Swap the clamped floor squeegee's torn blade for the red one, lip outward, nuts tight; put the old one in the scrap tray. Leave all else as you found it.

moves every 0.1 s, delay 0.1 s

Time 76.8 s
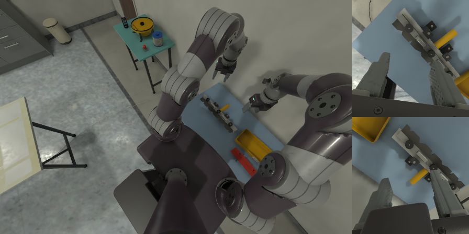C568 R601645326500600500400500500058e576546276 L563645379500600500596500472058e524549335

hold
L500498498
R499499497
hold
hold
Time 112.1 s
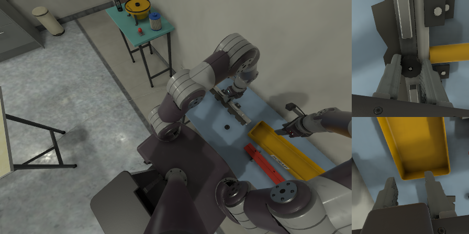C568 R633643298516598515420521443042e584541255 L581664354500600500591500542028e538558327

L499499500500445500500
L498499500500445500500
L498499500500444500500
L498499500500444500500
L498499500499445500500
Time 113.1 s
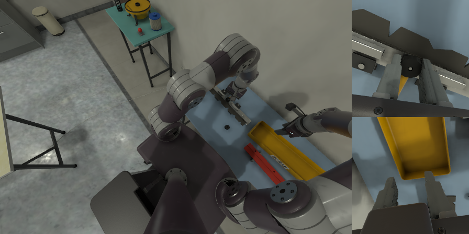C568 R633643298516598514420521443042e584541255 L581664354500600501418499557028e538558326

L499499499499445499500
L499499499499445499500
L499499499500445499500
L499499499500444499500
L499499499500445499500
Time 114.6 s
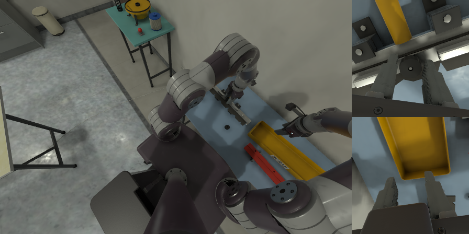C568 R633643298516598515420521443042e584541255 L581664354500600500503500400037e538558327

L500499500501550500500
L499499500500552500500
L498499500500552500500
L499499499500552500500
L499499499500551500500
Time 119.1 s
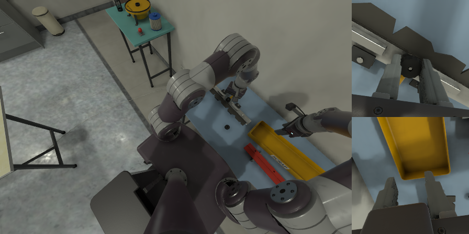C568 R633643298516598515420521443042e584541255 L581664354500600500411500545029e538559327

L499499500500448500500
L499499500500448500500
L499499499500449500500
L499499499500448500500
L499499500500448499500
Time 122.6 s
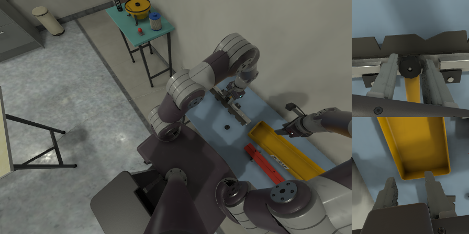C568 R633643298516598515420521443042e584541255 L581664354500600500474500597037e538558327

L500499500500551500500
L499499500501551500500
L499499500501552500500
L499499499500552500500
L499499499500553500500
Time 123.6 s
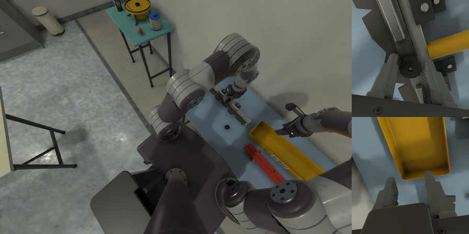C568 R633643298516598515420521443042e584541255 L581664354500600500600500509037e538558327

L499500499500500500481
hold
L499499500
hold
L499499500500496500500
L499499500500478500500
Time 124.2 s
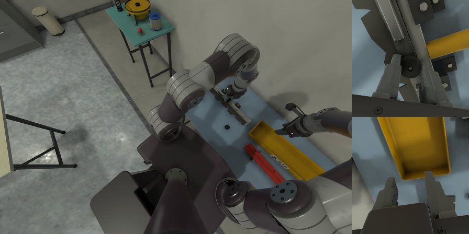C568 R633643298516598515420521443042e584541255 L581664354500600500600500509029e538558327

L499499500500459500500
L499499500500450500500
L499499500499448500500
L499499500500448500500
L499499500500448500500
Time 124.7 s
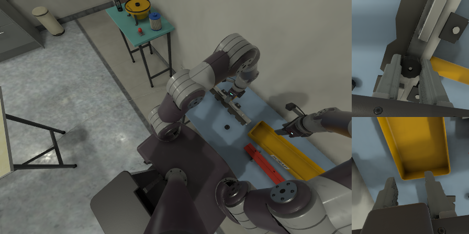C568 R633643298516598515420521443042e584541255 L581664354500600500562500579029e538558327

L499499500500448500500
L499499500500448500500
L499499500500448499500
L499499500500449499500
L499499500500448500500
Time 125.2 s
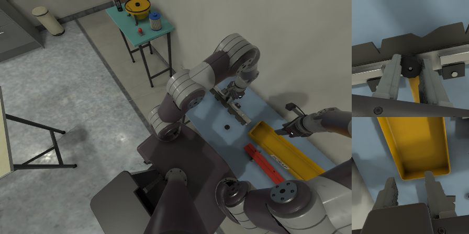C568 R633643298516598515420521443042e584541255 L581664354500600500469500595029e538558327

L499499500500448500500
L499499500500448499500
L499499499500448499500
L499499499500449499500
L499499499500448499500
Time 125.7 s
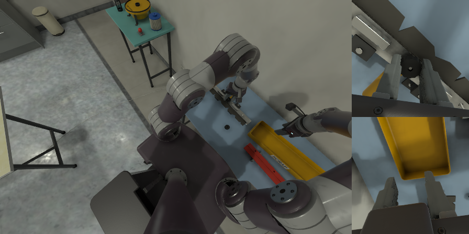C568 R633643298516598515420521443042e584541255 L581664354499600500404499527029e538558326

L499499499500448499500
L499499500500448499500
L499499500500448499500
L499499500500448499500
L499499500500448499500
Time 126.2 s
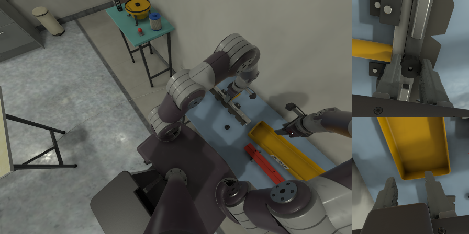C568 R633643298516598515420521443042e584541255 L581664354499600500424499435029e538559327

L499499500500448499500
L499499500500448499500
L499499500500452500510
L499499500500470500508
L499499499501489499500
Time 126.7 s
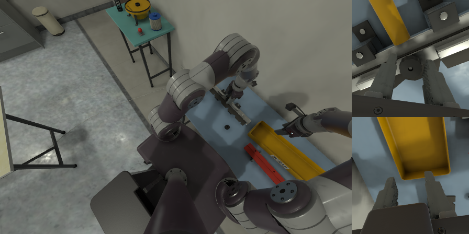C568 R633643298516598515420521443042e584541255 L581664354499600499505499400038e538559327

hold
L499499499500504500500
L499499500500522500500
L500500500500541500500
L499500499500550500500
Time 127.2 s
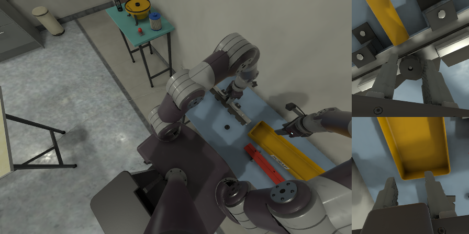C568 R633643298516598515420521443042e584541255 L581664354500600500487500401037e538558327

L499499499500552500500
L499499500500552500500
L499499500500552500500
L499499500500551500500
L499499499500552500500
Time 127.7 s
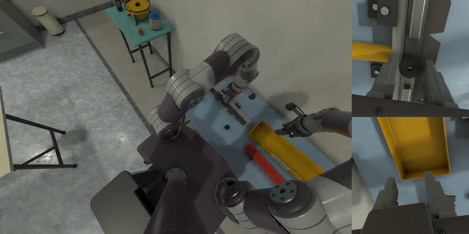C568 R633643298516598515420521443042e584541255 L581664354500600500410500456037e538558327

L499499499500552500500
L499499500500552500500
L499499500500551500500
L499499499500552500500
L499499499501552500500
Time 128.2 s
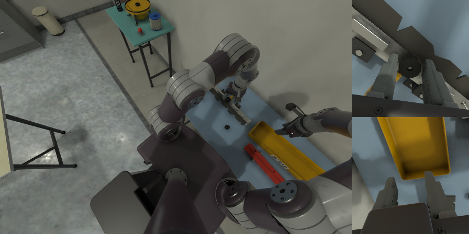C568 R633643298516598515420521443042e584541255 L581664354500600500413500549037e538558327

L499499500501552500500
L499500500500552500500
L499500500500552500500
L500499499500552500500
L500499499500552500500
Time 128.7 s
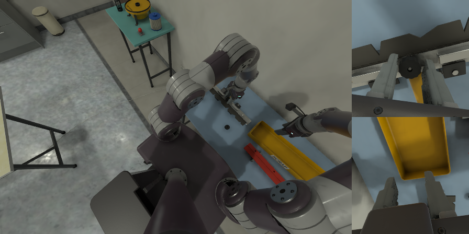C568 R633643298516598515420521443042e584541255 L581664354500600500493500600037e538558327

L499499500500552500500
L499499500500552500500
L499499499500551500500
L499499499501552500500
L499499500501551500500
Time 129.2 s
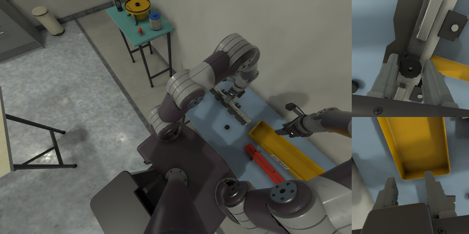C568 R633643298516598515420521443042e584541255 L581664354500600500579500561037e538558327

L499499500500548500500
L499499500500530500500
L499499499500511499500
L499499499
hold
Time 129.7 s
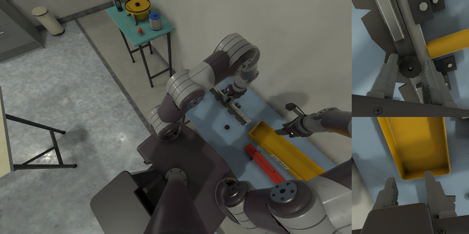C568 R633643298516598515420521443042e584541255 L581664354500600500600500509037e538558326

hold
hold
L499500500500500500481
hold
hold
L499499499
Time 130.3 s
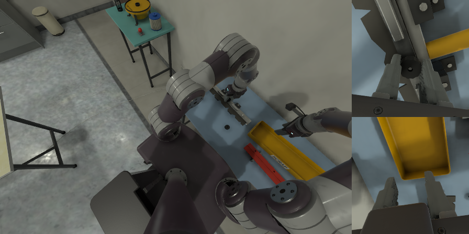C568 R633643298516598515420521443042e584541255 L581664354500600500600500509029e538558327

L499499499500488500500
L499499499500467500500
L499498499500452500500
L499498499500448500500
L499498499499447500500
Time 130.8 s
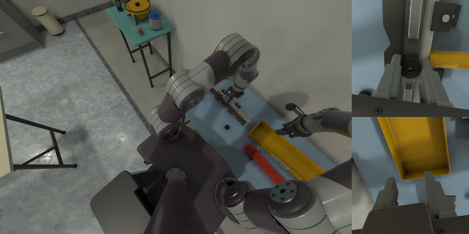C568 R633643298516598514420521443042e584541255 L581664354500600500581500558029e538558326

L499498499499447500500
L499498499500447500500
L499498499499447500500
L499498499499447500500
L499498500500447500500
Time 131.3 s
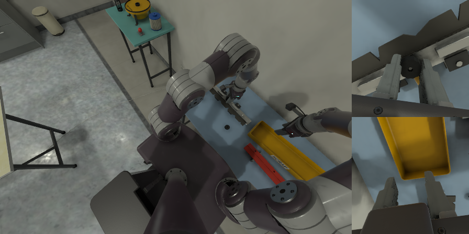C568 R633643298516598515420521443042e584541255 L581664354500600500496500600029e538558326

L499497500500447500500
L499497500499447499500
L499497500500447499500
L499497500500448500500
L499497500500448499500
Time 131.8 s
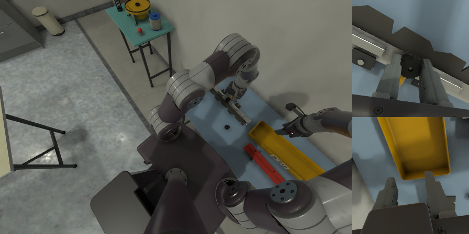C568 R633643298516598515420521443042e584541255 L581664354500600500418499558029e538558326

L499497500500447499500
L499497500500447499500
L499497500500448499500
L499497500500448499500
L499496500500447499500
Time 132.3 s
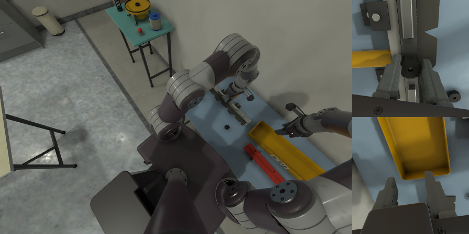C568 R633643298516598515420521443042e584541255 L581664354499600500411499454029e538558326

L499496500500447499500
L499496500500448499500
L499496500500448499500
L499496500500447500500
L498498499500459500500
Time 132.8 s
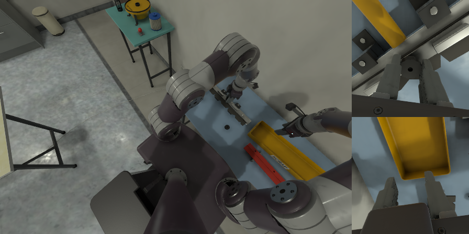C568 R633643298516598515420521443042e584541255 L581663354500600500490500400029e538558327

L499500499500480500500
hold
hold
hold
L498488499500507500500
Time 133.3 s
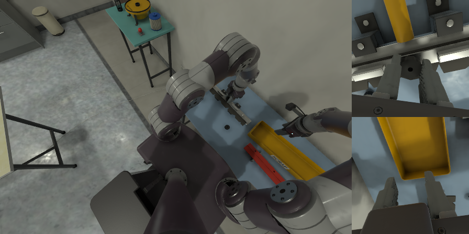C568 R633643298516598515420521443042e584541255 L581663354500600500518500402029e538558326

L497478499500515500500
L489478495500519500500
L478484490500521500500
L465495485500521500500
L457506482500521501500
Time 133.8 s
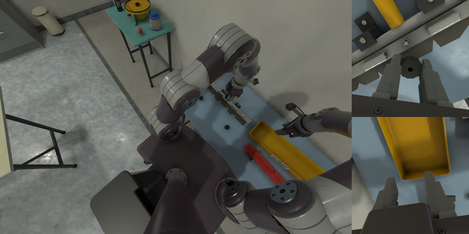C568 R633643298516598515420521443042e584541255 L575655351501600500487500401029e532551323

L458519482500523501500
L465530485500524501500
L479538491500522501500
L492540497500518500500
L498533499500512500500
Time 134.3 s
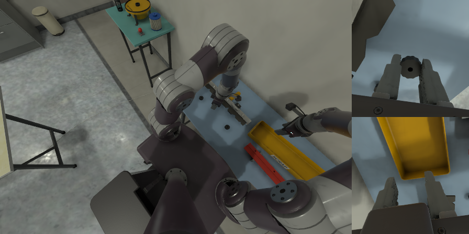C568 R634643298516598515420521443042e585541256 L558669343499600500448499415029e528550323

L499523499500507499500
L499515499
L499511499
L499505500
L500501500
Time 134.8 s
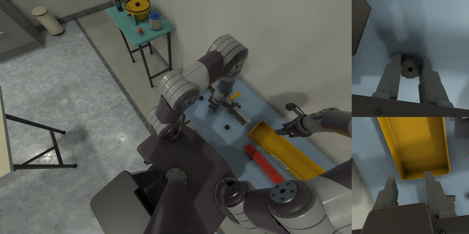C568 R633643298516598515420521443042e584541255 L558680343500600500440500420029e533559326

hold
hold
L499499500500500500513
hold
hold
hold
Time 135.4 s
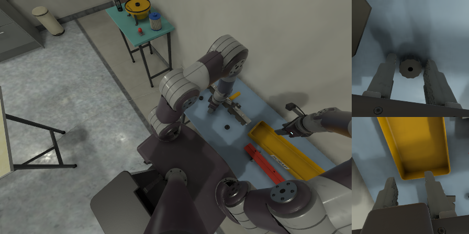C568 R633643298516598515420521443042e584541255 L558680343500600500440500420042e533559327

L499498499
L499488499500501500500
L500476500500502500500
L500464500500505500500
L501457501500508500488
L508456510500511500500
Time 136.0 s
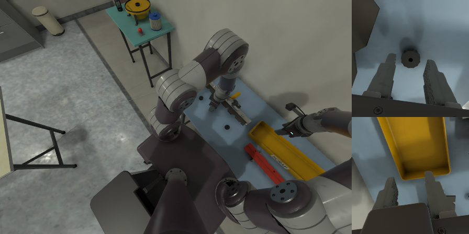C568 R633643298516598514420521443042e584541255 L558671343500600500437500422042e529553324

L515462521500512501500
L523473530500511501500
L528484535500510500500
L527495534500509500500
L521503529500508500500
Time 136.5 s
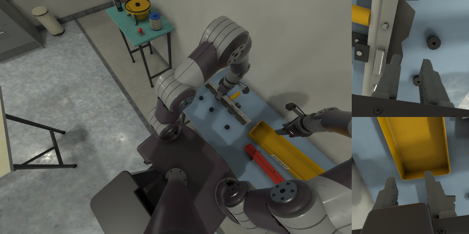C568 R634643298516598515420521443042e585542256 L566654354500600500424500435030e527548325

L513511517
L505515506
L500511501
hold
hold
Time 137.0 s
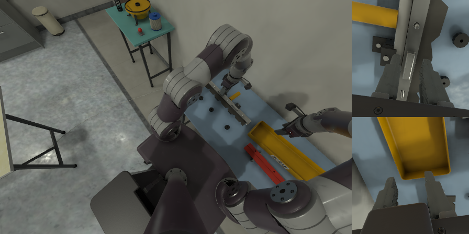C568 R633643298516598515420521443042e584541255 L574659364500600499419499442030e533556331

hold
L500506499
L500512499
L500514499
L499511499
